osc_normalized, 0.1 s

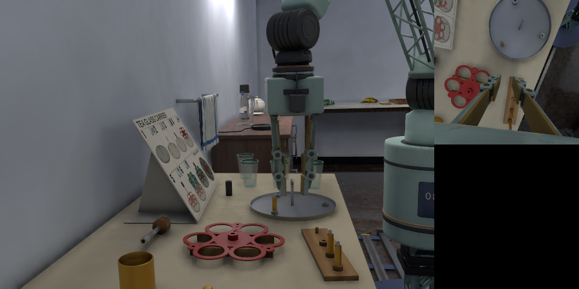R 608 -438 114, -1 -1 -100, -19 98 -1, 36. Camera 1535 -396 358, -96 -22 -16, -22 97 -4

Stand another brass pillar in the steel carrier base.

[0.127, 0.067, 0.018, 0.000, 0.000, 0.000, 0.59]
